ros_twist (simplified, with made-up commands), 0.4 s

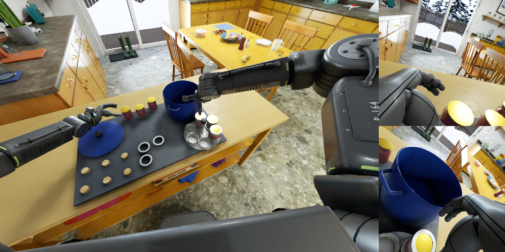R 562 -105 167, 1 -1 -100, 100 -2 1, 66, tips 13 0 104, 20 78 105, 5 78 105, -8 34 55, -18 32 50. L 658 309 100, 42 -76 -50, -88 -48 0, 67, tips 13 1 105, 20 -79 106, 6 -79 105, -8 -34 55, -18 -33 50. Base. Camera 129 -8 583, 61 -8 -79, -12 -99 0

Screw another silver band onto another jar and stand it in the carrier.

right_twist: {linear: {x: -0.087, y: 0.095, z: -0.061}, angular: {x: 0.00, y: 0.02, z: 0.68}}
right_gripper: {position: 0.066}
right_thumb: {thumb_x: 0.000, thumb_y: 0.000, thumb_z: 0.000}
right_index: {index_x: 0.000, index_y: 0.000, index_z: 0.000}
right_middle: {middle_x: 0.000, middle_y: 0.000, middle_z: 0.000}
right_ring: {ring_x: 0.000, ring_y: 0.000, ring_z: 0.000}
right_little: {little_x: 0.000, little_y: 0.000, little_z: 0.000}
left_twist: {linear: {x: 0.000, y: 0.000, z: 0.000}, angular: {x: 0.00, y: 0.00, z: 0.00}}
left_gripper: {position: 0.067}
left_thumb: {thumb_x: 0.000, thumb_y: 0.000, thumb_z: 0.000}
left_index: {index_x: 0.000, index_y: 0.000, index_z: 0.000}
left_middle: {middle_x: 0.000, middle_y: 0.000, middle_z: 0.000}
left_ring: {ring_x: 0.000, ring_y: 0.000, ring_z: 0.000}
left_little: {little_x: 0.000, little_y: 0.000, little_z: 0.000}
cmd_vel: {linear: {x: 0.000, y: 0.000}, angular: {z: 0.000}}
